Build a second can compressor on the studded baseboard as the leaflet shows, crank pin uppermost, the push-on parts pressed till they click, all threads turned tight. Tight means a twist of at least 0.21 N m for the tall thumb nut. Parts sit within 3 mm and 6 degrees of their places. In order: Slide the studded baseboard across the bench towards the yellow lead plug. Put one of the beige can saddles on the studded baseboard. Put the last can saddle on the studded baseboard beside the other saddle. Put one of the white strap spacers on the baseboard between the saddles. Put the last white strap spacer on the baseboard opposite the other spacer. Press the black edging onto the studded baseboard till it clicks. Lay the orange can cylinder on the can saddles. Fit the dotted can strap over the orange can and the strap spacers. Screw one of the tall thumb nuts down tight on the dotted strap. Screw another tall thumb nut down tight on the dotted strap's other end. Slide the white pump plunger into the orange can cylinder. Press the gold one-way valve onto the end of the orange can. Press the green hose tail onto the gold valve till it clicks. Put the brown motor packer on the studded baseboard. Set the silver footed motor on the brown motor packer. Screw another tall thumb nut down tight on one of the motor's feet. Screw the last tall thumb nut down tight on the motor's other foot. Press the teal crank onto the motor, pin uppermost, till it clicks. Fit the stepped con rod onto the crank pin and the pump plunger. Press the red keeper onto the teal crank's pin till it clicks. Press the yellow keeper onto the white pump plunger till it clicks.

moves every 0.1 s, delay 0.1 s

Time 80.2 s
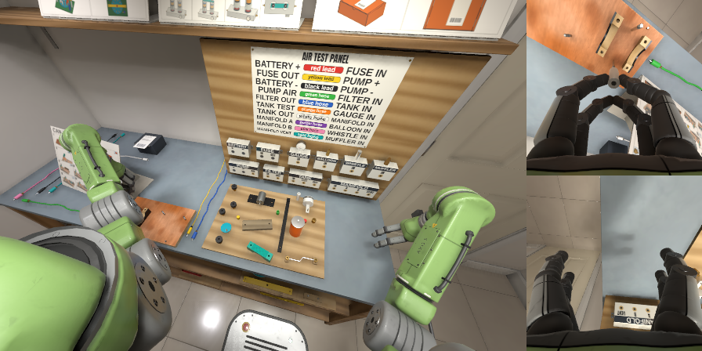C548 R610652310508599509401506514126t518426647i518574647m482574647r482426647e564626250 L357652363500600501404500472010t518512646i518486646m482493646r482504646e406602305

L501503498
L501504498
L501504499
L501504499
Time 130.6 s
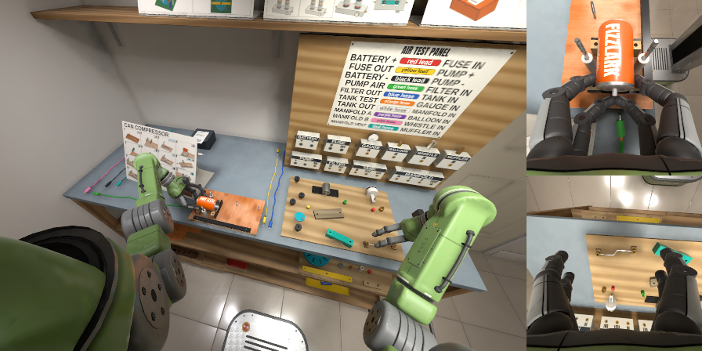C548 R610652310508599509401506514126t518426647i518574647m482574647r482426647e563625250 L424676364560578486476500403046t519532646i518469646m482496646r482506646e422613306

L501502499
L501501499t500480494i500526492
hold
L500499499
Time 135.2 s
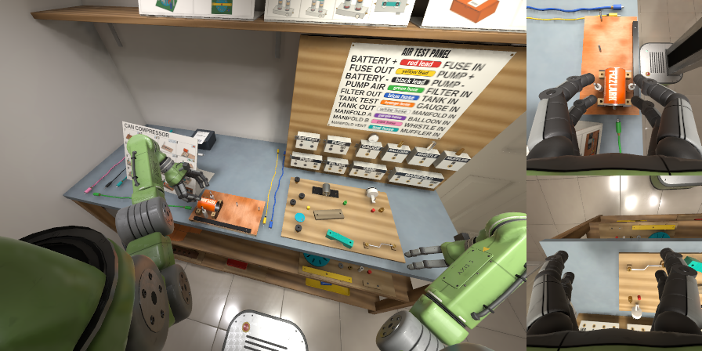C548 R631652289510599507403508523126t518426647i518574647m482574647r482426647e569624245 L434653361557581487476501403050t519532646i518466647m482467647r482533646e429602300

R513501473 L565489482503503506500t500491498i500513497m500513497r500487497
R505500488499501500500 L564493484503503506500t500499500i500501500m500502500r500499500
Re501497501 L563496485503503507500t500493499i500510498m500510498r500490498e529517479
Re496489498 L563498485503503507500t500502501i500498501m500497501r500503501e527522483
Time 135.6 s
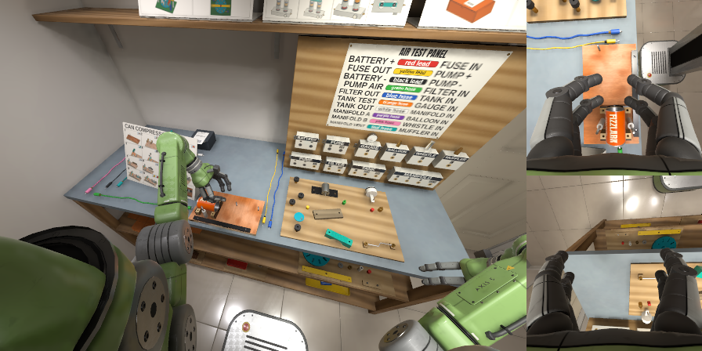C548 R635653281510599506404508526126t518426647i518574647m482574647r482426647e568624243 L460649356548587489472504404035t519526646i518475646m482475646r482525646e442605289

L563498484503503507500e525518486
L564498483503504507500
L564500482503504508500r500502501
L564500483503504508500
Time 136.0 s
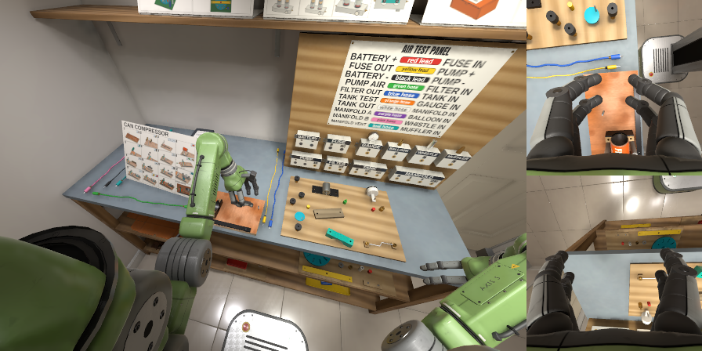C548 R635651281510599506404509526126t518426647i518574647m482574647r482426647e568620242 L486647349537593491466504406037t519527646i518474646m482474646r482526646e453611282

L563502484503504508500
L562503484503504508500
L562504484503504507500
L562505483504503507500
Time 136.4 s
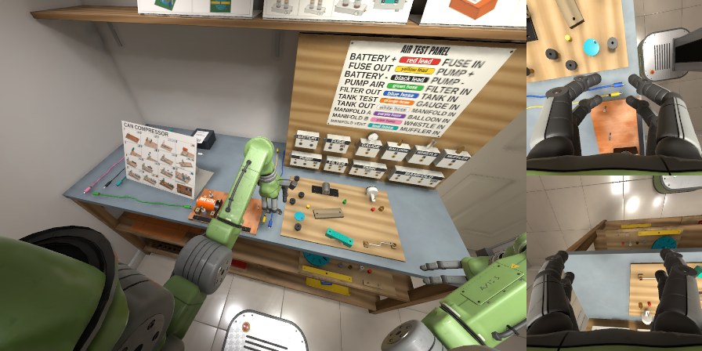C548 R635651281510599506404509526126t518426647i518574647m482574647r482426647e567620242 L513648343524597494461503408037t519527646i518474646m482473646r482527647e464612281

L562506483504503507500
L562507483503504507500
L561510484502504507500
L561512485503503507500
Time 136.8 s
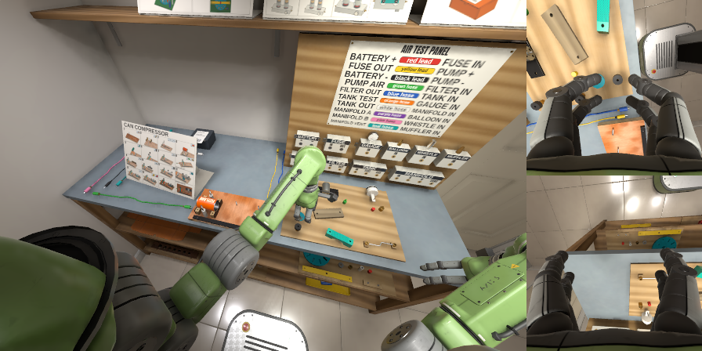C548 R635651281511599506404509526126t518426647i518574647m482574647r482426647e567620242 L539651336512599497455502411037t519527646i518474646m482473646r482527647e478610283

L559516485503503506500
L556521485502502505500
R499499499 L545526487502502503500
L529528492502502502500
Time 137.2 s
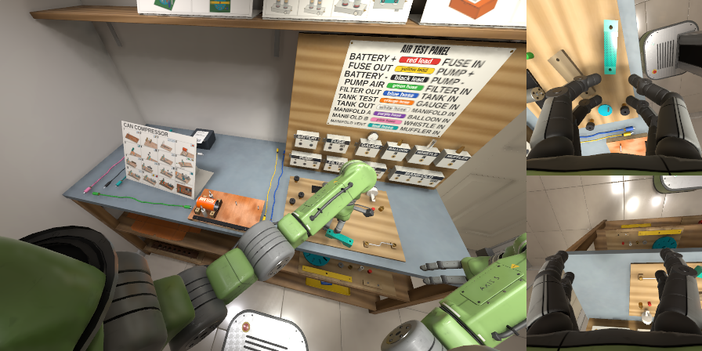C548 R635651281511599506404509526126t518426647i518574647m482574647r482426647e567620242 L563660330501600498452499412038t519527646i518474646m482473646r482527647e497605286

L514524496
L503512499
hold
Le501509501
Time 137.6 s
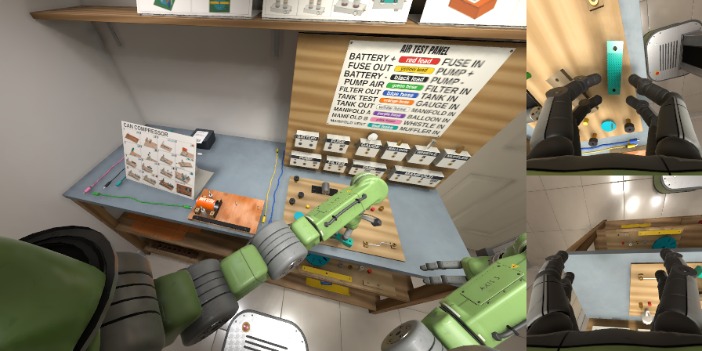C548 R635651281510599506404509526126t518426647i518574647m482574647r482426647e567620242 L569667329499600500451500413038t519527646i518474646m482473646r482527647e504606287

hold
hold
hold
hold
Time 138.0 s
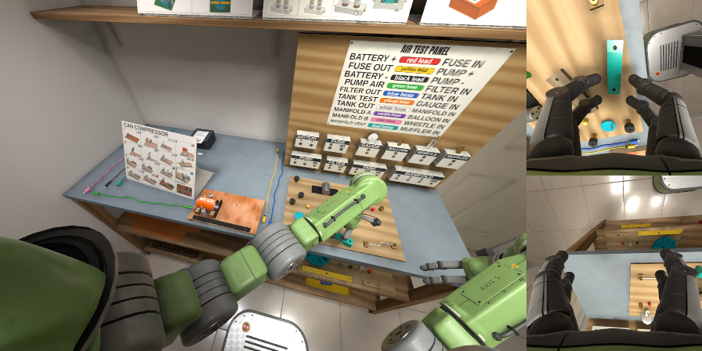C548 R635651281510599506404508526126t518426647i518574647m482574647r482426647e567620242 L569667329500600500450500413038t519527646i518474646m482473646r482527647e504607287

hold
R497498500 L497499500
hold
hold
hold
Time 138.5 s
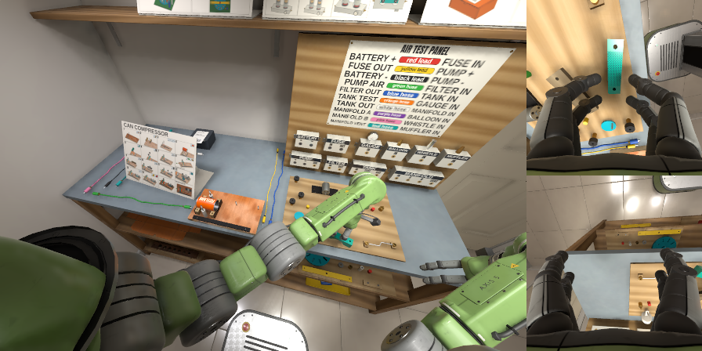C548 R635651281510599506404509526126t518426647i518574647m482574647r482426647e567620242 L569667329500600500451500413038t519527646i518474646m482473646r482527647e504607287

L504508496
L509517493
L509522493
L505521496
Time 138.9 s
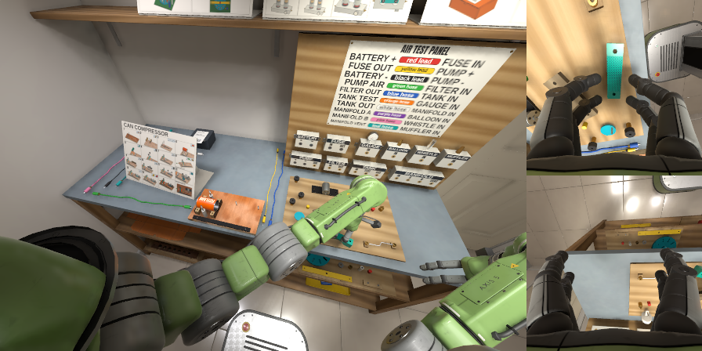C548 R635651281510599506404508526126t518426647i518574647m482574647r482426647e567620242 L571671328500600500451500413038t519527646i518474646m482473646r482527647e505608287

L501518498
L499513499
L498506499
Le501504501
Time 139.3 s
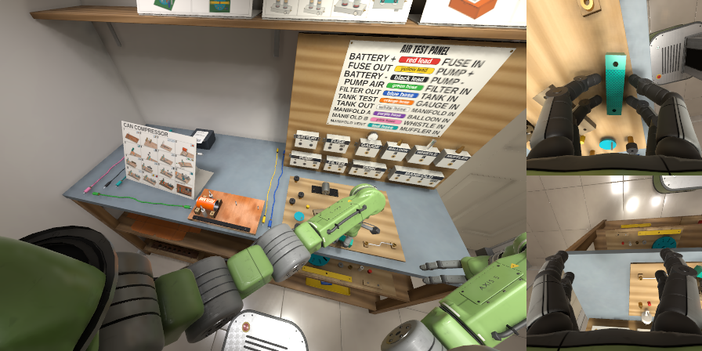C548 R634651281510599506404508526126t518426647i518574647m482574647r482426647e567620242 L572679327500600500451500413038t519527646i518474646m482473646r482527647e506610287

hold
hold
Lt500498500i500502500m500502500r500497500
Lt500495500i500505500m500505500r500495500
Lr500495500
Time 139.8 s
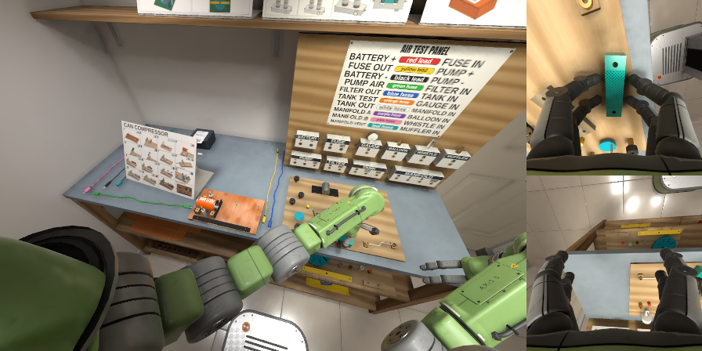C548 R635651281510599506404508526126t518426647i518574647m482574647r482426647e567620242 L572680327500600500451500413037t519527646i518474646m482473646r482526647e506611286

Lt500495500i500504500m500505500r500495500
Lt500495500i500504500m500505500r500495500
Lt500495500i500504500m500505500r500495500
Lt500495500i500504500m500505500r500495500
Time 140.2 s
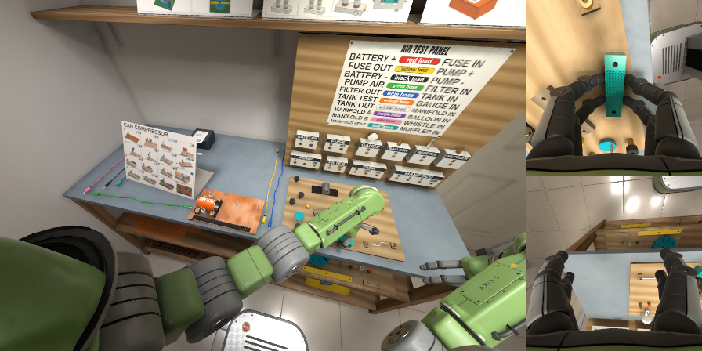C548 R635651281510599506404508526126t518426647i518574647m482574647r482426647e567620242 L572680327500600500451500413025t519520646i518479646m482479646r482520647e506611286

Lt500498499i500504499m500504499r500495498
Lt500494497i500510496m500510496r500489496
Lt500490495i500516493m500516493r500484493
L499497500t500489496i500516494m500517494r500484494
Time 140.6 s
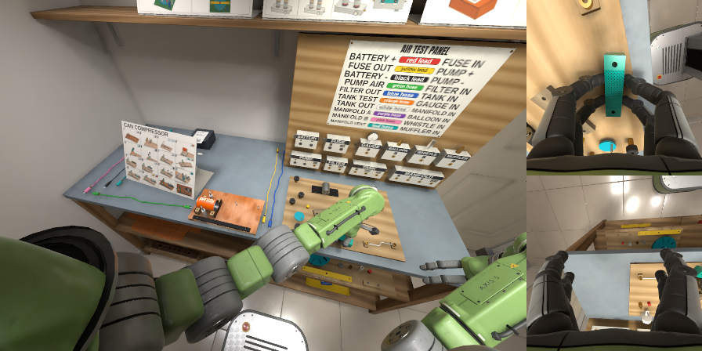C548 R635651281510599506404508526126t518426647i518574647m482574647r482426647e567620242 L572680327500600500451500413022t519519646i518481646m482481646r482518647e506611286

L496484500500501500500m500516494
L491471501500503500500r500484494e495496500
L478463504500506500500e486501499
L464463508500509500500
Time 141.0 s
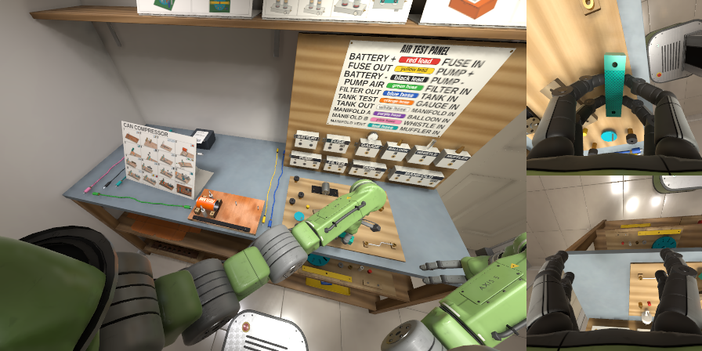C548 R634652281510599506404508526126t518426647i518574647m482574647r482426647e567620242 L570672328500600500448500415021t519518646i518481646m482481646r482518646e505610286

L452468511500512500500
L445474513500514501500
L442479514499515502500
L442483514499515502500
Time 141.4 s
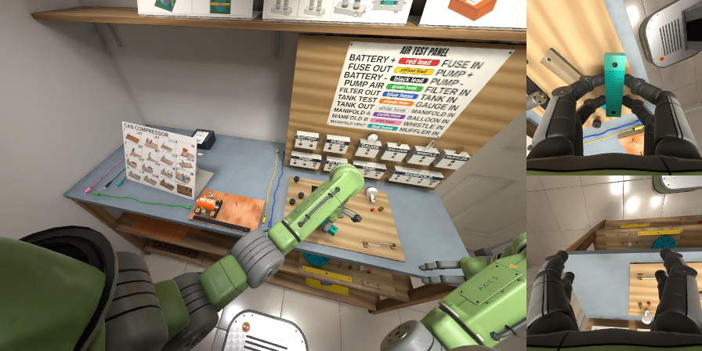C548 R635652281510599506404508526126t518426647i518574647m482574647r482426647e567621242 L550660333501600501434502425021t519518646i518481646m482481646r482518646e493613285

L441486514499516501500
L441489514500517501500
L440490515500517501500
L439491515499518502500
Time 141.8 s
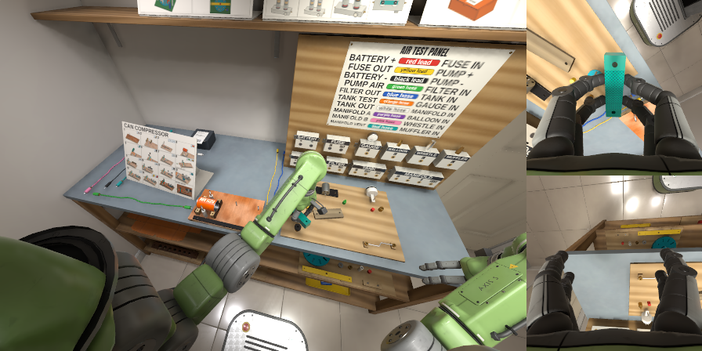C548 R635652281510599506404508526126t518426647i518574647m482574647r482426647e567621242 L526654339501600501418501443021t519518646i518481646m482481646r482518646e479615283

L439492514499518502500
Re500501500 L439493514500518501500e475495496
L439494515500518501500e477498499
L439494515500518501500
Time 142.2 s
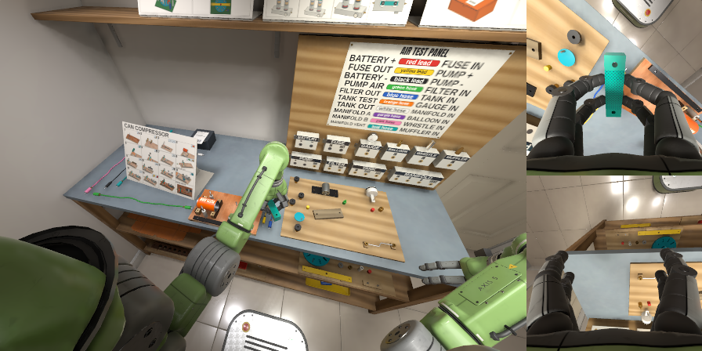C548 R635653281510599506404508526126t518426647i518574647m482574647r482426647e567621242 L501652345501600501406501466021t519518646i518481646m482481646r482518646e468615281

L439496514500518501500
L438496515500518501500
L438498514500517501500
L439498515500516501500
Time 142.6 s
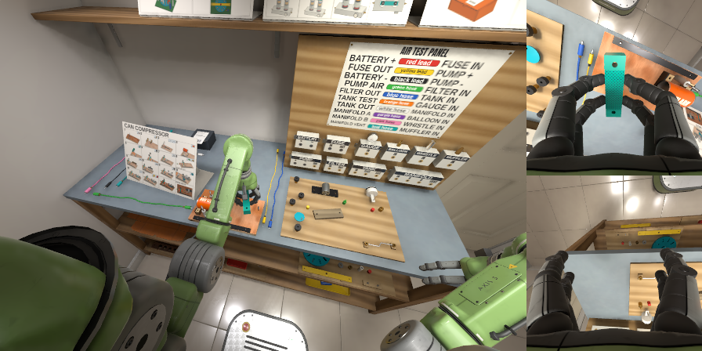C548 R635652281510599506404508526126t518426647i518574647m482574647r482426647e568621242 L476650352501600500400501491021t519518646i518481646m482481646r482518646e459615281

L440499514500515501500
L440500514500514501500
Re500501500 L441502514500513501500e482496512
L444504513501512501500e482496513
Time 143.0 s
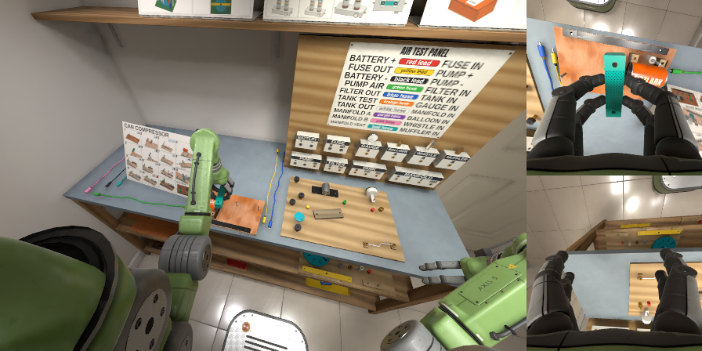C548 R635652281510599506404508526126t518426647i518574647m482574647r482426647e568621242 L451650358501600500401501512021t519518646i518481646m482481646r482518646e452615285

L456509510501508501500e486501510
L470513506501505501500e490505506
L485509503
L495503500501501501500
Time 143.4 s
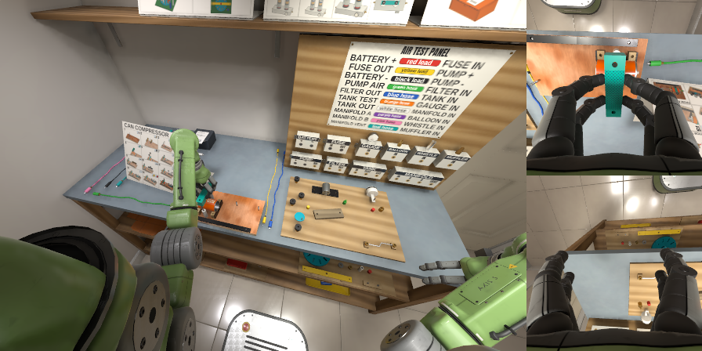C548 R635652281510599506404509526126t518426647i518574647m482574647r482426647e568621242 L435654362500600500403501523021t519518646i518481646m482481646r482518646e446614289

hold
hold
hold
hold
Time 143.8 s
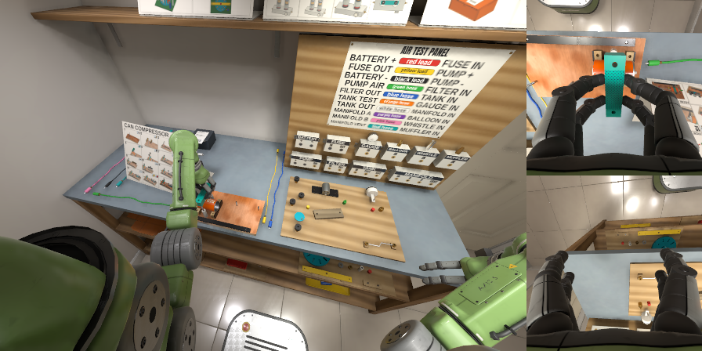C548 R635652281510599506404508526126t518426647i518574647m482574647r482426647e568621242 L435654362500600500403500523021t519518646i518481646m482481646r482518646e445615289

L500500499
L501500499
hold
hold
hold
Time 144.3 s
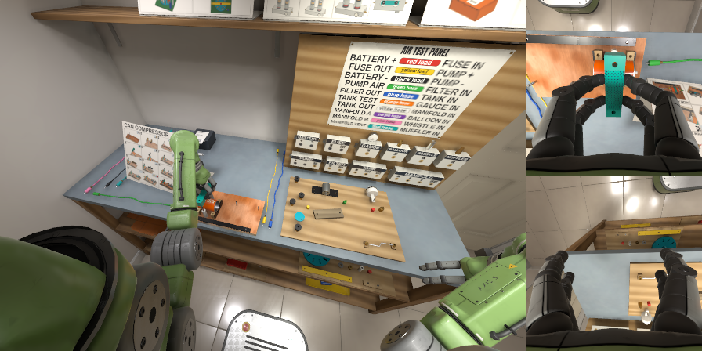C548 R635652281510599506404509526126t518426647i518574647m482574647r482426647e568621242 L435654362500600500403500523021t519518646i518481646m482481646r482518646e446615289

L499500499
L499502499
L499503498
L500504498e500499499
L500505499e500499499
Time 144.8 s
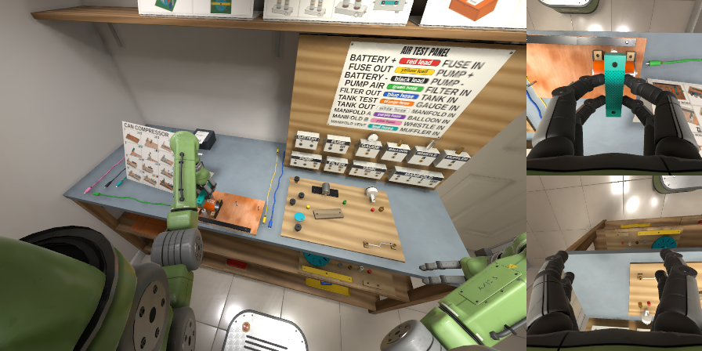C548 R635652281510599506404509526126t518426647i518574647m482574647r482426647e568621242 L435655362500600500403500523021t519518646i518481646m482481646r482518646e446616289

L500505499e500501500
L499505499e500503500
L499504499
L500504499
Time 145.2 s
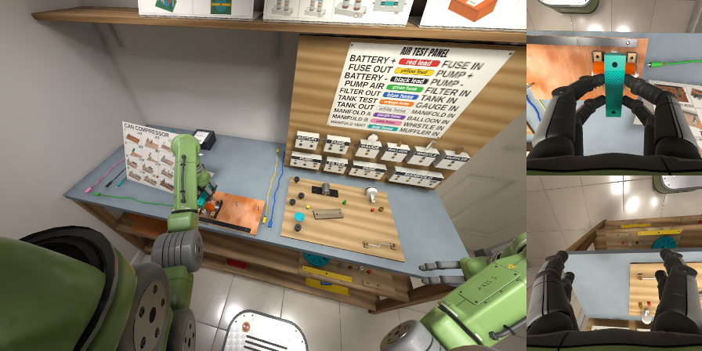C548 R635652281510599506404509526126t518426647i518574647m482574647r482426647e568622242 L435658362500600500403500523021t519518646i518481646m482481646r482518646e446616288

L500505499
L500504499
hold
hold
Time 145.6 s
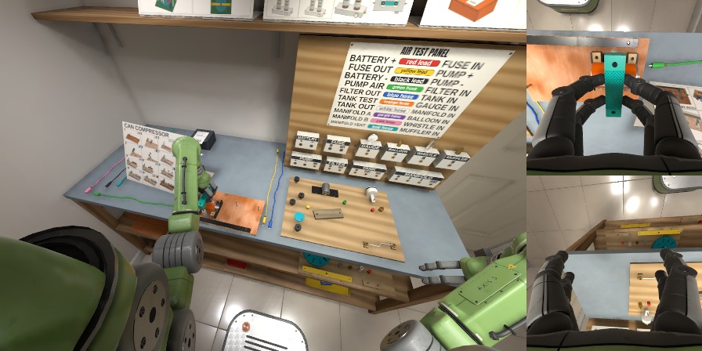C548 R635652281510599506404509526126t518426647i518574647m482574647r482426647e568622242 L435660362500600500403500523021t519518646i518481646m482481646r482518646e446618288

L499508499
L499517499
L499517499
L500511499
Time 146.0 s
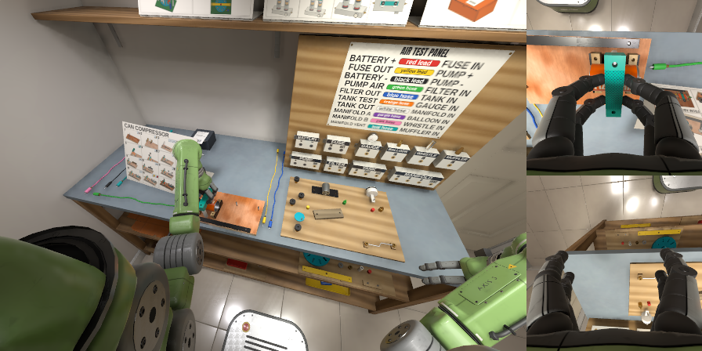C548 R635652281510599506404508526126t518426647i518574647m482574647r482426647e568622242 L435664362500600500403500523021t519518646i518481646m482481646r482518646e446620288

L500506499
hold
hold
hold
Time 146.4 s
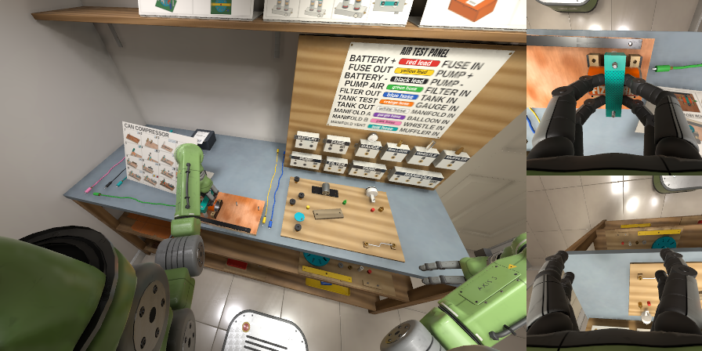C548 R635652281510599506404508526126t518426647i518574647m482574647r482426647e568622242 L435667362500600500403500523021t519518646i518481646m482481646r482518646e446621287

L499501499500501499500t500492498i500511497m500512496r500487496
Lt500497499i500504499m500504499r500496499
Lt500501500i500499500m500499500r500501500
L500501499t500502500m500499500r500501500
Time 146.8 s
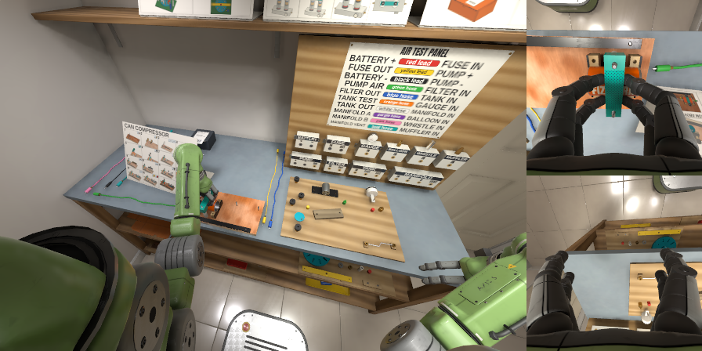C548 R635652282510599506404508526126t518426647i518574647m482574647r482426647e568622242 L435667362500600500403500524021t519518646i518481646m482481646r482518647e446621287

Lt500502500i500499500m500499500r500502500
Lt500503500i500498500m500498500r500503500
Lt500506500i500494500m500494500r500507500
Lt500508500i500492500m500493500r500508500
Lt499508501i500491501m500493500r500508500
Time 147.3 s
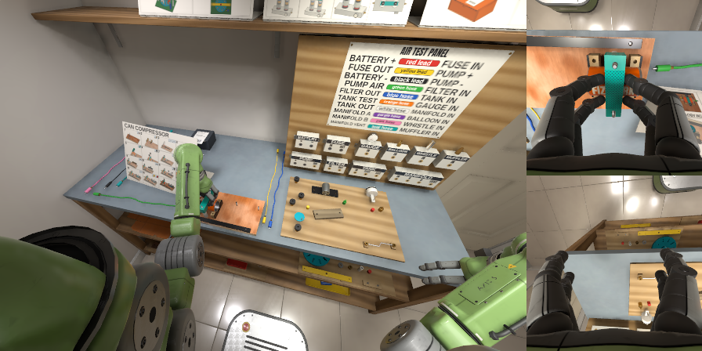C548 R635652281510599506404508526126t518426647i518574647m482574647r482426647e568622242 L435667362500600500403500524027t519522646i518478646m482478646r482522646e446621287

Lt499506501i500493501m500494500r500506500
L500499499500499500500i500495501r500504500
L504488500500498500500t500500501i500501500m500502500r500498500
L511477501500495500500t500493498i500510498m500510498r500490498
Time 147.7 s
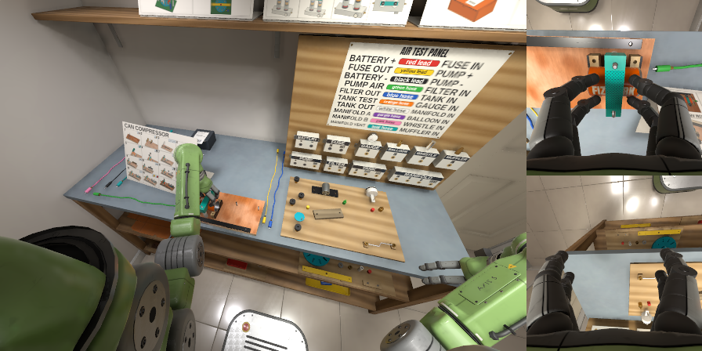C548 R635652282510599506404508526126t518426647i518574647m482574647r482426647e568622242 L435666362500600500403500523042t518529646i518470646m482471646r482529646e446621287

L529477501500486500500t500488497i500517496m500517496r500483496
L547484502500476500500t501500500i500500501m500499501r500501501
L557491503500470500500t500505502i500494502
L557495504500467499500t500506502
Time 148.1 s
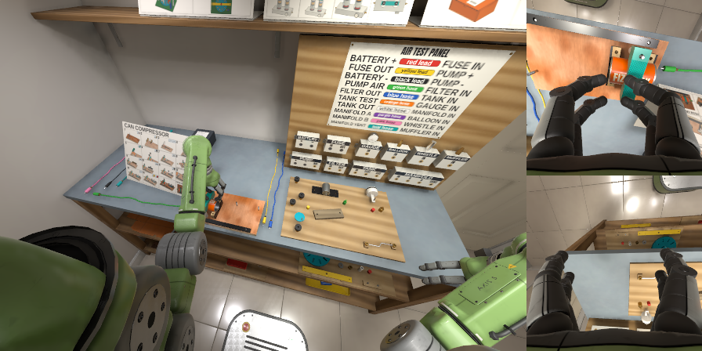C548 R635652281511599506404509526126t518426647i518574647m482574647r482426647e568622242 L447659363500600500400500504024t518521645i518481644m482482644r482518644e450615288

L554497503500466499500
L551499503500465499500r500501500
L549500503500465499500
L548500503500466499500
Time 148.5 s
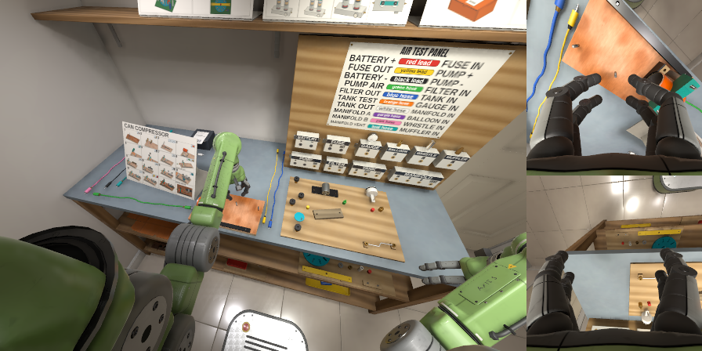C548 R635652281510599506404509526126t518426647i518574647m482574647r482426647e568622242 L470657365499600500410499456037t518527647i518473647m482473647r482527647e457609290

L548501503500466499500
L549502503501466499500e520493511
L551503503501465499500e523495512
L552505503501465499500e525497514
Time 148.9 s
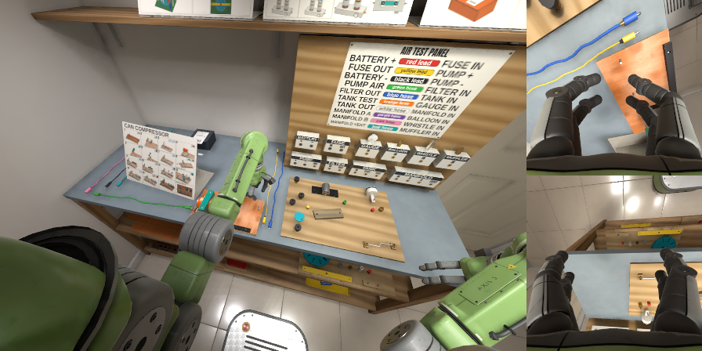C548 R635652281511599506404509526126t518426647i518574647m482574647r482426647e568621242 L491658366499600500442500418038t518527647i518473647m482473647r482527647e466604294

Re499497500 L554508503501467499500e528499516
Re499496500 L553511503500470499500e529502516
L541515503501477499500
L527519502501485499500
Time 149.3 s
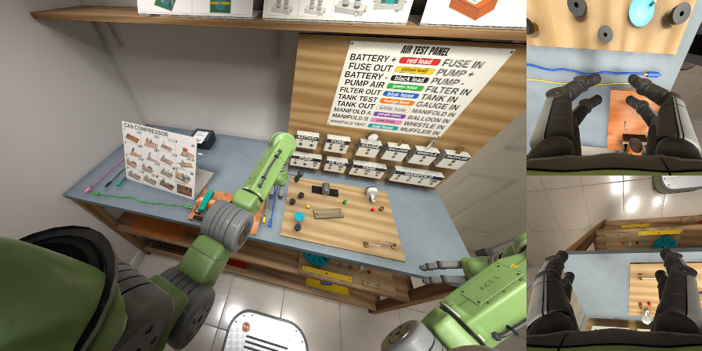C548 R635651281510599506404509526126t518426647i518574647m482574647r482426647e567620242 L513661368499600499487499401038t518527647i518473647m482473647r482527647e477602300

L512513500501493499500
hold
hold
hold
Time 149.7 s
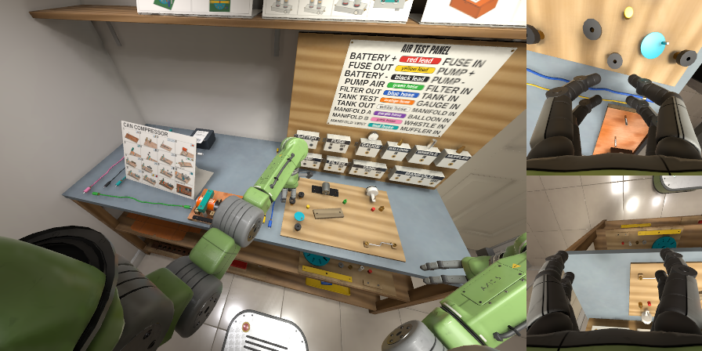C548 R635651281510599506404508526126t518426647i518574647m482574647r482426647e567619241 L521666368499600500501500400038t518527647i518473647m482473647r482527647e481603302

hold
hold
L498500500
hold
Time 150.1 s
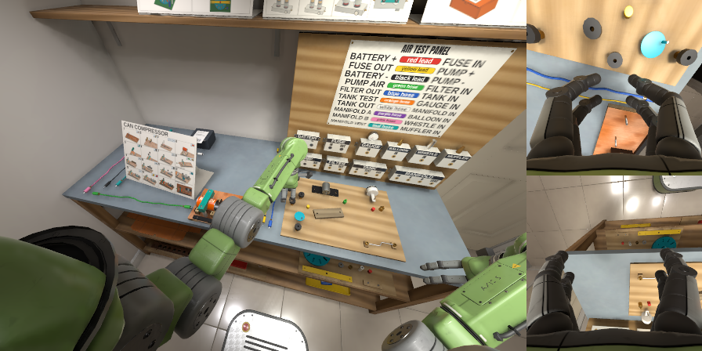C548 R635651281510599506404508526126t518426647i518574647m482574647r482426647e567619242 L521666368500600500501500400038t518527647i518473647m482473647r482527647e481603302

hold
hold
Rt500505500i500495500m500495500r500505500 L505508499
Rt500511500i500489500m500489500r500511500 L511516499
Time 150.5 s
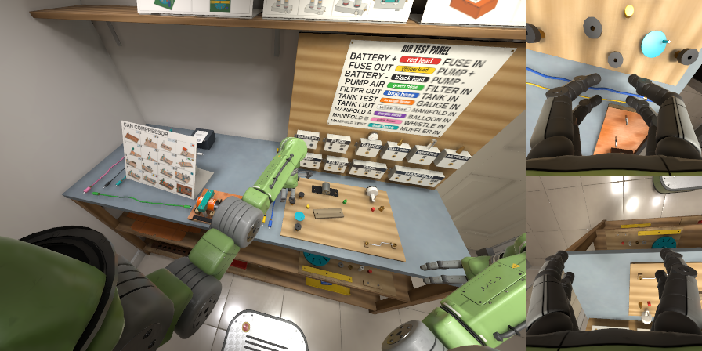C548 R635651281510599506404508526126t518426647i518574647m482574647r482426647e567619242 L521666369500600500501500400038t518527647i518473647m482473647r482527647e481603302

Rt500511500i500489500m500489500r500511500 L511521499
Rt500509499i500489499m500489499r500511499 L507522499
Rt500507500i500489500m500489500r500511500 L502519499
Rt500505500i500489500m500489500r500511500 L499512499
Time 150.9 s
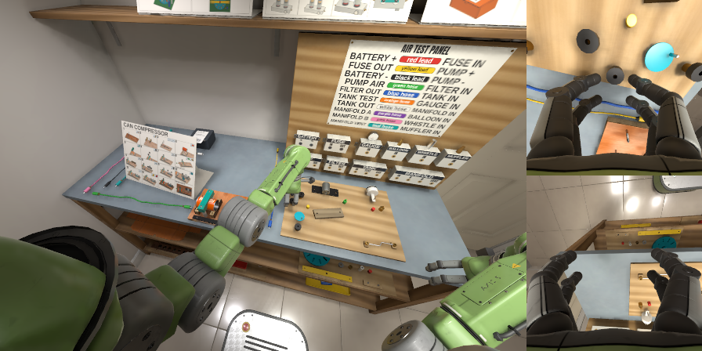C548 R635651281510599506404508526103t518440647i518559647m482559647r482441647e567619241 L525675368499600500501500400038t518527647i518473647m482473647r482527647e483605303

Rt500506500i500488500m500488500r500512500 L498506499
Rt500507500i500489500m500489500r500511500
Rt500508500i500489500m500489500r500511500
Rt500508500i500488500m500488500r500512500
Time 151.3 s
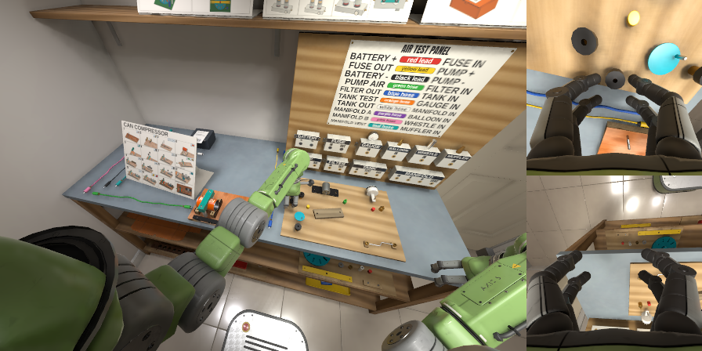C548 R635651281510599506404508526081t518448647i518545647m482545647r482455647e567619242 L525678369500600500501500400038t518527647i518473647m482473647r482527647e484607304

Rt500509500i500488500m500488500r500512500
Rt500509500i500488500m500488500r500512500 L499499499
Rt500509500i500488500m500488500r500512500 L499498498
Rt500511500i500488500m500488500r500512500
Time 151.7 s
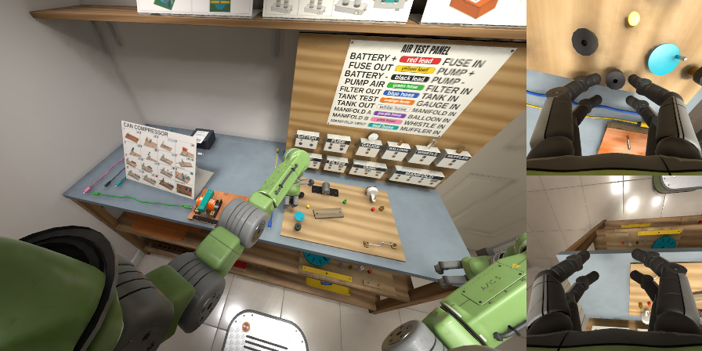C548 R635651281510599506404508526056t518459647i518531647m482531647r482469647e567619241 L525678369500600500501500400038t518527647i518473647m482473647r482527647e484607303

Rt500512500i500487500m500487500r500513500
Rt500512500i500489500m500489500r500507500
Rt500512500i500494500m500494500r500506500
Rt500512500i500497500m500497500r500504500
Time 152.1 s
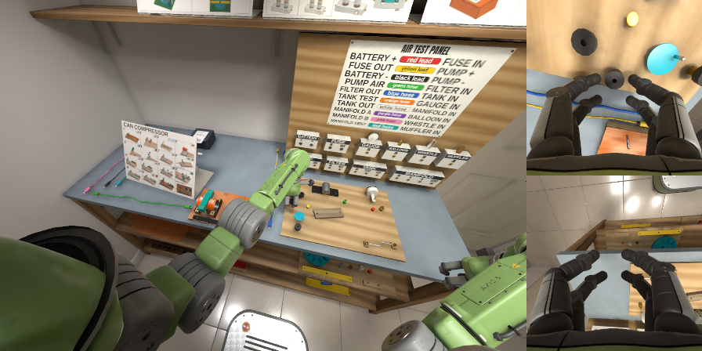C548 R635651281510599506404508526027t518474647i518517647m482517647r482481647e567619242 L525677368500600500501500400038t518527647i518473647m482473647r482527647e484607303

Rt500504499i500493498m500493498r500508498
Rt500511496i500481492m500481492r500520492
Rt500502500i500499500m500499500r500501500 Lt500495500i500505500m500506500r500495500
Rt500508498i500494497m500494497r500507497
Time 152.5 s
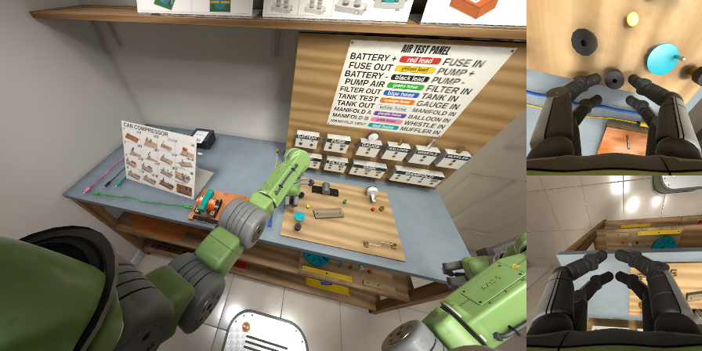C548 R635651281510599506404508526004t518486645i518505643m482506643r482493643e567619241 L525677368500600500501500400037t518527647i518473647m482473647r482527647e484607303

Rt500499502i500510504m500508503r500492503 Lt500494500i500505500m500506500r500495500
Rm500507502 Lt500494500i500505500m500506500r500495500
Rt500497502 Lt500495500i500505500m500506500r500495500
Lt500494500i500505500m500506500r500495500
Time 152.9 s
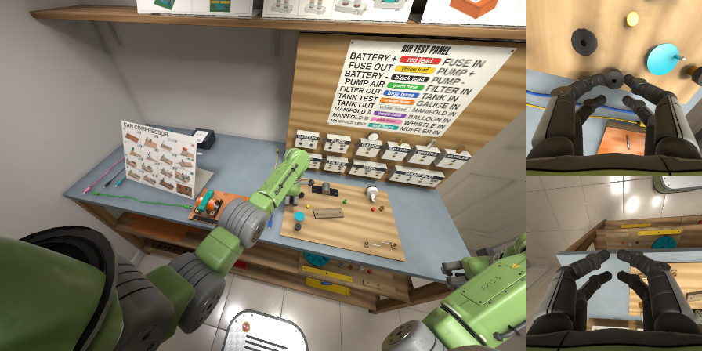C548 R635651281510599506404508526011t518486646i518513646m482513646r482487646e567619241 L525677368500600500501500400024t518519647i518479647m482481647r482520647e484607303

Lt500500499i500500499m500506500r500495500
Ri500501500 Lt500500499i500500499m500506500r500495500
Lm500506500r500495500
Lm500506500r500495500
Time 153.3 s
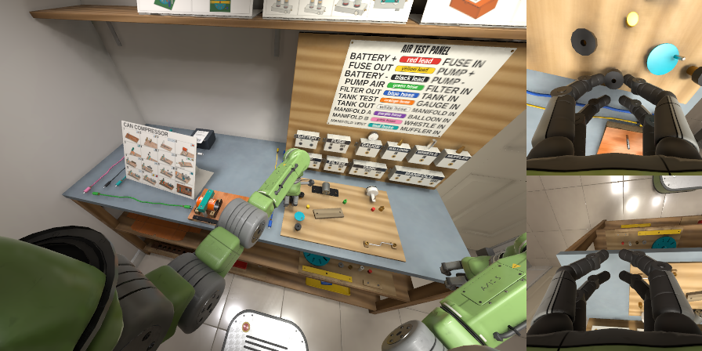C548 R635651281510599506404508526014t518485647i518515647m482515646r482485647e567619242 L525678368500600500501500400024t518519647i518479647m482488647r482515647e484607303

Lm500506500r500495500
Lm500505500r500494500
Lr500494500
Lm500502499r500497499
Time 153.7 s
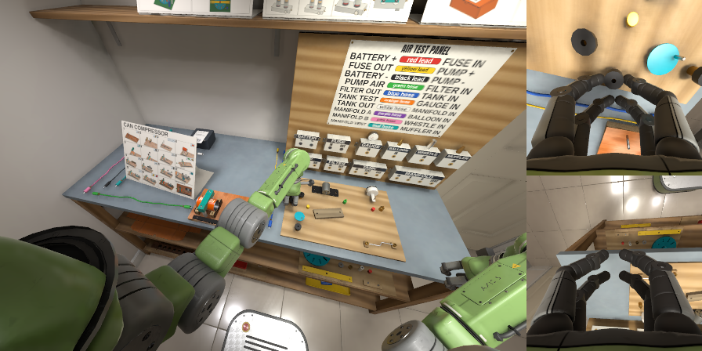C548 R635651281510599506404508526014t518485647i518515647m482515646r482485647e567619241 L525678368500600500501500400024t518519647i518479647m482494647r482509647e484607303

Lt500495498i500507498m500508496r500494496
Lt500491497i500513496m500514493r500488494
Lt500488496i500517494m500517491r500484492
hold
Lm500516491
hold
Lm500516492
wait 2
R491499514t500506500i500495500m500496500r500505500 L491490501500498500500
